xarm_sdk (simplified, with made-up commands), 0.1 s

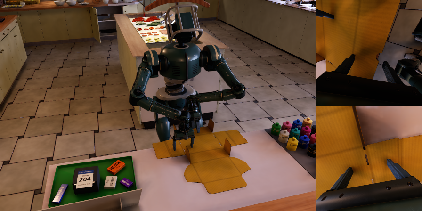R 464 -117 776, 0 -2 -100, 1 -100 2, 99. L 304 27 763, 47 2 -88, -88 -1 -47, 80. Base. Camera 1646 -544 1790, -84 20 -50, 24 97 -2
right.set_servo_cartesian([463.6, -117.5, 775.6, 179.1, -0.3, 0.4])
right.set_gripper_position(766)
left.set_servo_cartesian([304.0, 27.0, 763.0, -152.2, 0.6, -89.2])
left.set_gripper_position(621)
base.move(0.0, 0.0, 0.0)

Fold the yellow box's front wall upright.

right.set_servo_cartesian([462.9, -117.9, 767.1, 177.5, 0.0, 0.4])
right.set_gripper_position(773)
left.set_servo_cartesian([305.6, 27.2, 761.8, -152.3, 0.5, -89.2])
